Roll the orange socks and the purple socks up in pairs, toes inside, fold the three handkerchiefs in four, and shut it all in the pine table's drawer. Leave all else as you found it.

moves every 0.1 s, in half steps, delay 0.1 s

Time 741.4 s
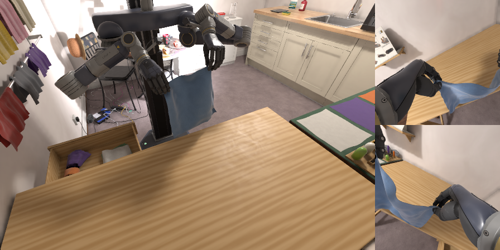C543 R475598416534594491544475414000t516543623i521557625m504556625r488552622l472553609e380588412 L523585435491595471460523589000t515457622i520444624m504442624r487446622l472444609e576576512

R483476512490498515500e511454492 L493524523501508489500
R483476512491498514500e509456495 L495520524501508489500
R487480509492500512500e511462496 L495516520503508490500
R493490505 L495508511
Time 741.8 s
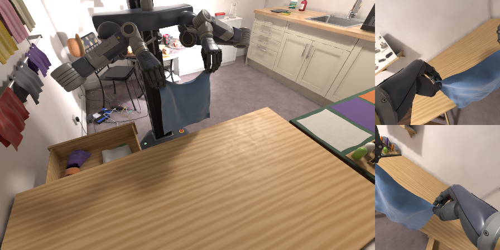C543 R471593418523596484548474416000t516543623i521557625m504556625r488552622l472553609e383577410 L522590440498596472467526591000t515457622i520444624m504442624r487446622l472444609e577579516

hold
hold
hold
L499498502498500499500
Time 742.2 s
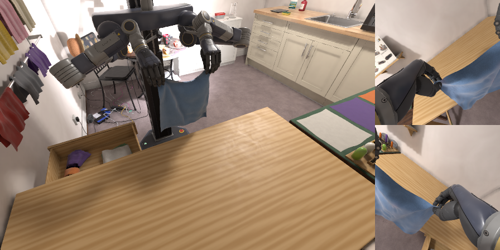C543 R470592418521596482548474416000t516543623i521557625m504556625r488552622l472553609e384575410 L522592441499596473470525592000t515457622i520444624m504442624r487446622l472444609e577579517

hold
hold
R498500504
hold
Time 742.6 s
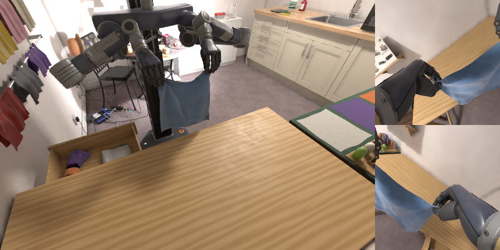C543 R470592418521596482548474416000t516543623i521557625m504556625r488552622l472553609e384575410 L522592441500596473470526592000t515457622i520444624m504442624r487446622l472444609e577579517

hold
hold
hold
hold
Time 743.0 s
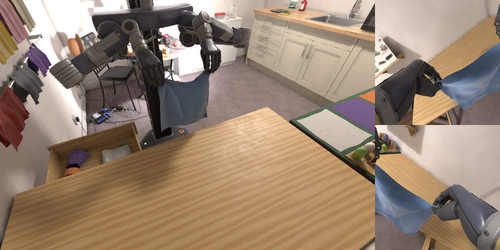C543 R470592418521596482548474416000t516543623i521557625m504556625r488552622l472553609e384575410 L522592441500596473470526592000t515457622i520444624m504442624r487446622l472444609e577579517

hold
hold
hold
hold
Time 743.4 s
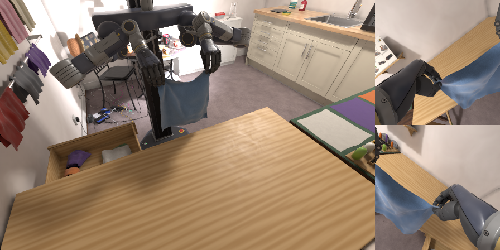C543 R470592418521596482548474416000t516543623i521557625m504556625r488552622l472553609e384575410 L522592441500596473470526592000t515457622i520444624m504442624r487446622l472444609e577579517

hold
hold
hold
hold
